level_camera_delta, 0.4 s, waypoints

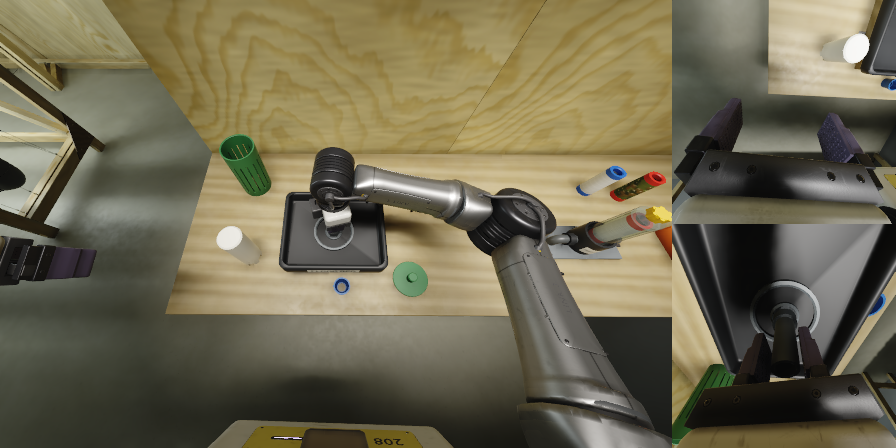R -6 493 232, 0 100 0, 25 0 -97, 36. L -403 305 83, 4 97 23, 99 -2 -12, 94. Base. Head 2 66. Camera 622, 0 91 41, 100 0 0

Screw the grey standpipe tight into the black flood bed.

R500499500500466500500 L500500500 B500500500
